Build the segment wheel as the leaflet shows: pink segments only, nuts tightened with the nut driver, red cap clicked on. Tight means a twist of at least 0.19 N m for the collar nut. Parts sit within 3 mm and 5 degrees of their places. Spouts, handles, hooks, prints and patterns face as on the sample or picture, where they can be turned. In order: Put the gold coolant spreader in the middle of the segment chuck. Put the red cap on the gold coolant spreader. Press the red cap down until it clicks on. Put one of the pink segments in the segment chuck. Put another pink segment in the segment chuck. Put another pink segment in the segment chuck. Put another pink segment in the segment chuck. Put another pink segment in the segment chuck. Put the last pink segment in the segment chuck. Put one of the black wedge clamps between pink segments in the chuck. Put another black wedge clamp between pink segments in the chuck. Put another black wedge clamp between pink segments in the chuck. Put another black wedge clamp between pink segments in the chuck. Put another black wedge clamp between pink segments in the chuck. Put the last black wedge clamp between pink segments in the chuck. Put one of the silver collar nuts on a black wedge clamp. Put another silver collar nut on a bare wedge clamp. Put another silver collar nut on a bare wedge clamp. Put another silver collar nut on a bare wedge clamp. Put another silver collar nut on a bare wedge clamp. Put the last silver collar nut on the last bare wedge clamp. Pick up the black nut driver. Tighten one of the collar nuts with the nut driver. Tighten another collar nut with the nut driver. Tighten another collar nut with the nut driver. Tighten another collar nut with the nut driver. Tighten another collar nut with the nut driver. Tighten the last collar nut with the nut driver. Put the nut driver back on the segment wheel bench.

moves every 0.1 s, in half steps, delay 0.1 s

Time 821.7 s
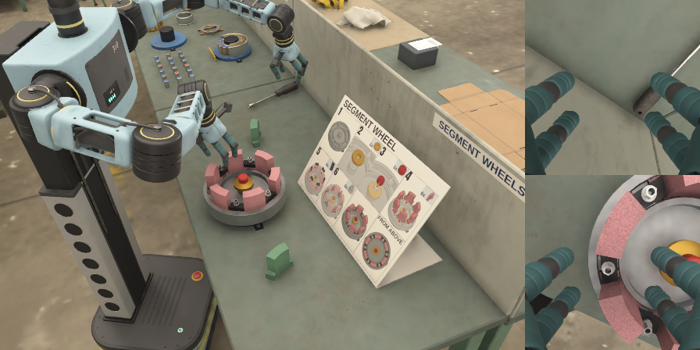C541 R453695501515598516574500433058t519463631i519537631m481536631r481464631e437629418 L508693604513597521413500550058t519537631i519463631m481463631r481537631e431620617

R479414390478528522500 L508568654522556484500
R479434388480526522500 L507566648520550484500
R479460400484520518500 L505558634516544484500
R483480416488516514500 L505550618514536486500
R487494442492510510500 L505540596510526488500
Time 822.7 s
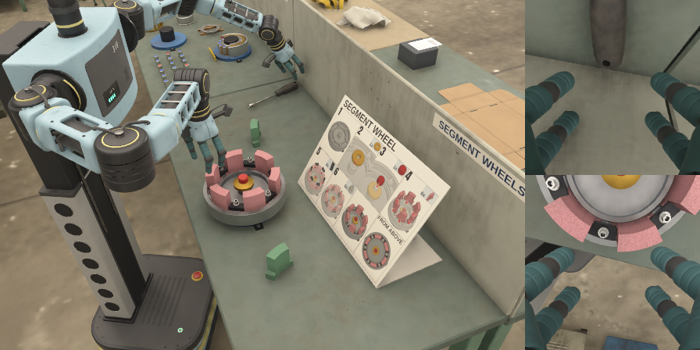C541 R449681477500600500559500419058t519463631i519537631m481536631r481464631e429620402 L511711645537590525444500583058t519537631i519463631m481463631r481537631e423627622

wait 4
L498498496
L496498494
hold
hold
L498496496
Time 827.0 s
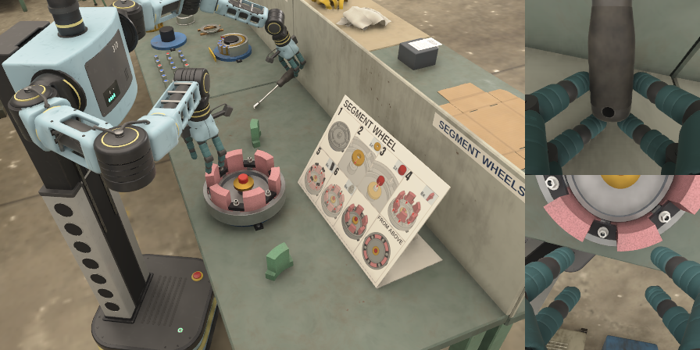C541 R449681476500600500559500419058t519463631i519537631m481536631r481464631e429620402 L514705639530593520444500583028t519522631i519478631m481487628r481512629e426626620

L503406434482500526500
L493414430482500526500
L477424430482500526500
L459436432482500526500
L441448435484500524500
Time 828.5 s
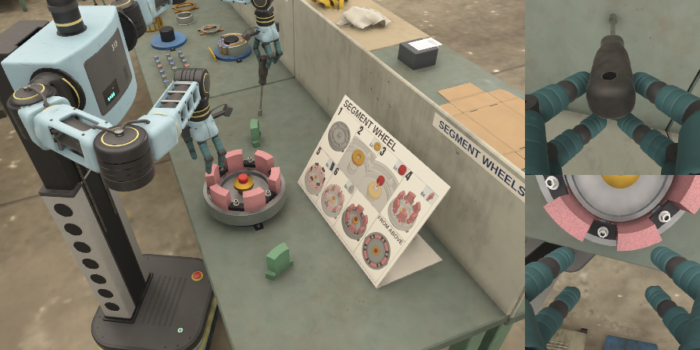C541 R449681476500600500559500419058t519463631i519537631m481536631r481464631e429619402 L489681607501600500444500583027t519521631i519477631m481487628r481512629e415619626

hold
hold
hold
L490500494
L484500488
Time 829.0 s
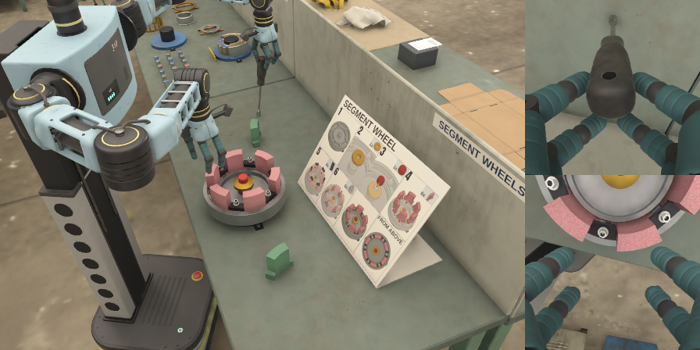C541 R449681476500600500559500419058t519463631i519537631m481536631r481464631e429619402 L488681607500600500444500583027t519521631i519477631m481487628r481512629e414620626

L478500484
L476500484
L476502484
L476502484
L476502484
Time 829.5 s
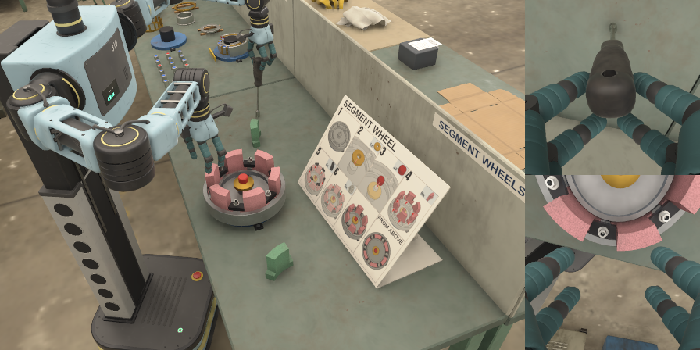C541 R449681476500600500559500419058t519463631i519537631m481536631r481464631e429619402 L484681604500600500444500583027t519521631i519477631m481487628r481512629e411620627

L476504482
L476504484
L476504484e488510504
L476504484
L476504484
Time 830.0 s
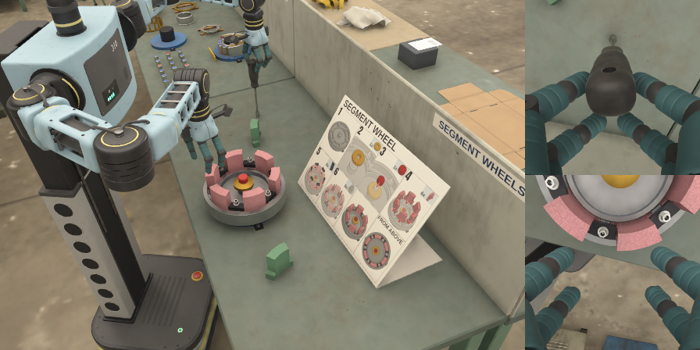C541 R449681476500600500559500419058t519463631i519537631m481536631r481464631e429619402 L480681601500600500444500583027t519521631i519477631m481487628r481512629e408620628

L482504488
hold
hold
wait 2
Lt500488496i500521492m500509496r500491496
R498500496 Lt500479492i500534484m500521489r500478488
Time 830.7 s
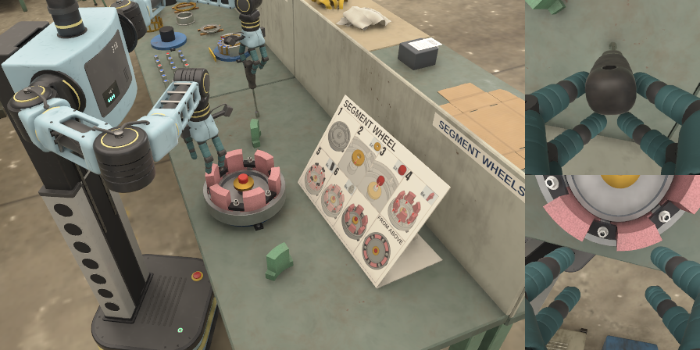C541 R449681476500600500559500419058t519463631i519537631m481536631r481464631e429620402 L477681599500600500444500583027t519521631i519477631m481487628r481512629e406621628

R498496474500506500500 Lt500473488i500541476m500528483r500472482
R497492448500514500500 L498498498i500541476m500522486r500478485
R497488412500524500500 L498476494i500541475m500522485r500478485
R495486384500534500500 L498450486t500473488m500522486
R493484360500546500500e391492411 L498420458
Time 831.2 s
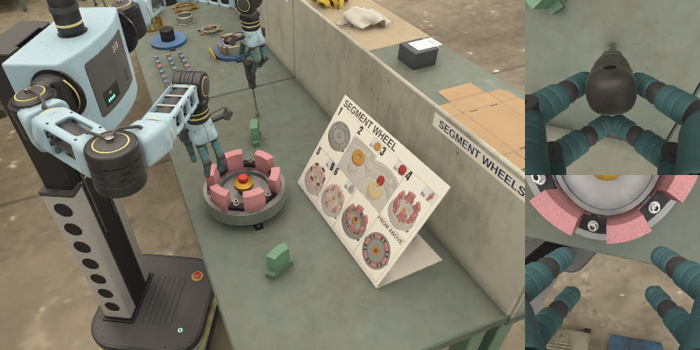C541 R449680470500600500554500416058t519463631i519537631m481536631r481464631e424619397 L477680599500600500444500583025t519520630i519479631m481495625r481505626e406621628

R492482342498554500500e373490411 L495402426500500500500
R492482334498560500500 L495400392
R492484330498564500500 L495408366498502502500e576468473
R492488330498568500500 L496422348e590460463
R492490330498568500500 L496434338e600450451
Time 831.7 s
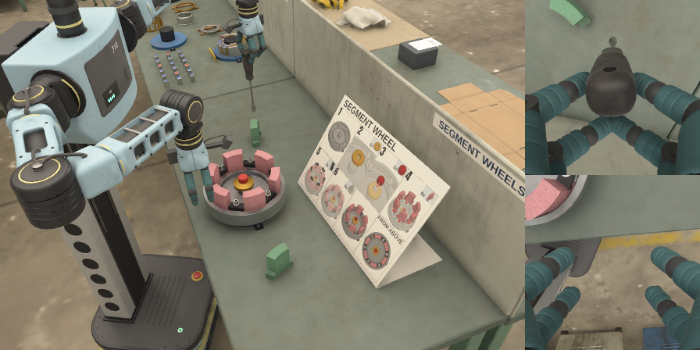C541 R448676441501600501522501402058t519463631i519537631m481536631r481464631e400618381 L477664585500600500444500583025t519520630i519479631m481495626r481505626e413619626

R492494330498566500500 L494444332498500502500
R490498334498562500500 L494452330498500504500
R490506346498554500500 L494460326
R493514362498546500500 L494470324e603452401
R495524388498536500500 L494480326496500502500e595456391
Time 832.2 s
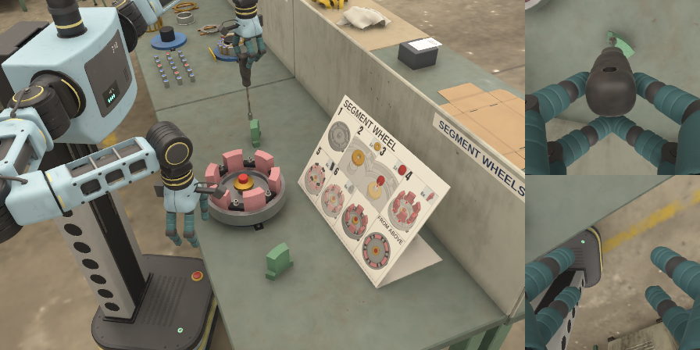C541 R447676409501600501479501402058t519463631i519537631m481536631r481464631e378620375 L477653553498600499444499583025t519520630i519479631m481495626r481505626e433609615

R495532416498528500500 L494488332
R495528448498518500500 L495498350
L495508370
L495522400496502500500
L495530430
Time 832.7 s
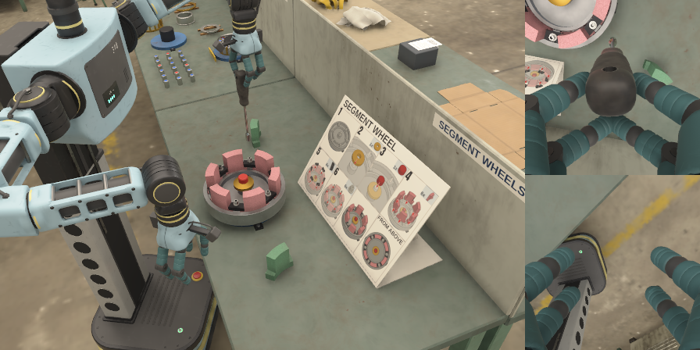C541 R447681393500600500462500408058t519463631i519537631m481536631r481464631e372621375 L476651522497600499444499583025t519520630i519479631m481495626r481505626e449602594

L498526460496500500500
L498516480
hold
hold
hold
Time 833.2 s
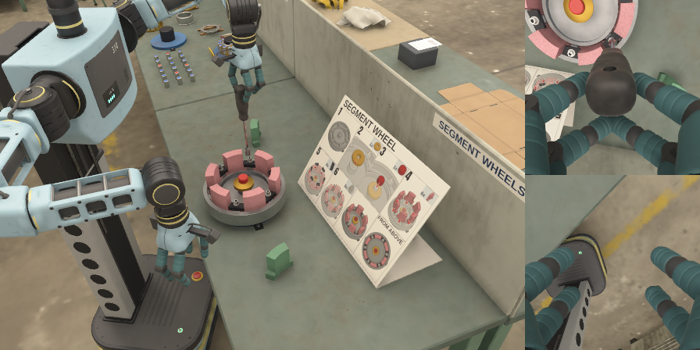C541 R447681393501600500461500408058t519463631i519537631m481536631r481464631e372621375 L476655512497600498444500583025t519520630i519479631m481495626r481505626e453604586

hold
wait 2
R498498504 L498498506
R498498506 L498500508
hold
hold
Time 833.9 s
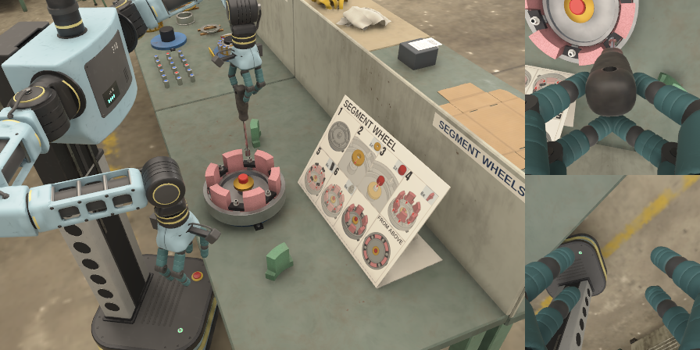C541 R447681393501600500461500408058t519463631i519537631m481536631r481464631e372621375 L476655513497600497444500583025t519520630i519479631m481495626r481505626e453604587

L498498504
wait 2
L500498506500484500500e496492504
L498498510498460500500
L494500514498420500500
L486502514500386500500
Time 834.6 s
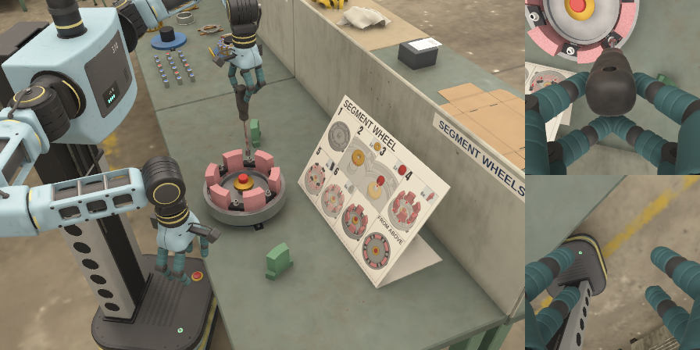C541 R447681393501600500461500408058t519463631i519537631m481536631r481464631e372621375 L476655513497600497439500579025t519520630i519479631m481495626r481505626e453603587

L478502512500360500500e486482516
L474502508500348500500e486478514
R498498502 L472502504500342500500e488476508
L472502500500340500500e492476500
L474504494500340500500e494474492
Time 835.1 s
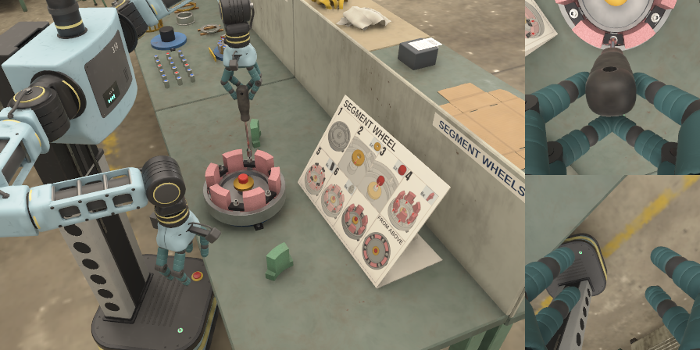C541 R447681393501600500461500408058t519463631i519537631m481536631r481464631e372621375 L473656515501600496400501503025t519520630i519479631m481495626r481505626e450600591

L476504488500340500500e498472482
L480504484500340500500e500470476
L484504482500344500500e502472470
L490502484500368500500e502476472
L494500486500396498500t500474489i499541476r500479486e502480472
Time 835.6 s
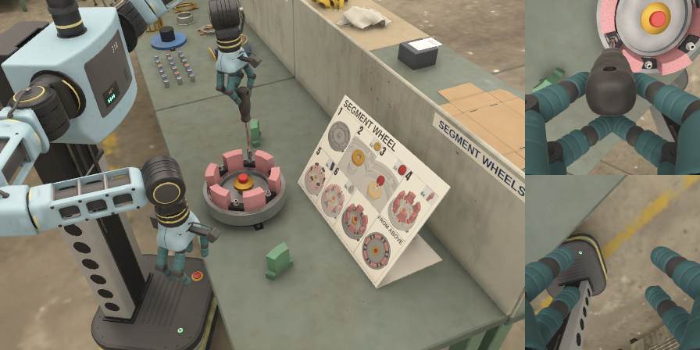C541 R447681393501600500461500408058t519463631i519537631m481536631r481464631e372621375 L469657512503600499449501414025t519520630i519479631m481495626r481505626e450594587

L494500488500420500500e486446466
L492502488500432500500e447384439
L496500492500438500500e417350413
L502496498498452496500i499541476m500521487e421374423
L506492502498468496500
